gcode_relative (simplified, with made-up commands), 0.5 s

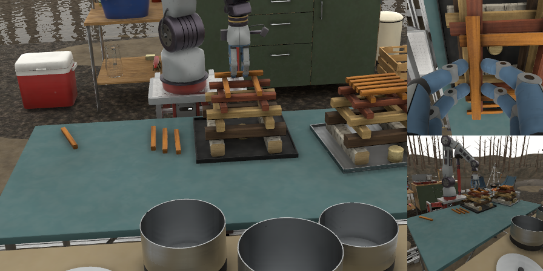R 584 172 203, 0 0 -100, 100 -1 0, 15, tips 18 -16 146, 18 15 146, -18 15 146, -18 -15 146. Base. Camera 2272 8 820, -90 2 -44, 5 100 -4

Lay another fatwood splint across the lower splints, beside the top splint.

G91 G1 X0.1 Y-5.9 Z26.2 A0.0 B0.0 C-1.0 S24.0
M100 (thumb) 0.0 -3.6 0.1
M100 (index) 0.0 4.3 0.1
M100 (middle) 0.0 3.0 0.0
M100 (ring) 0.0 -4.0 0.0
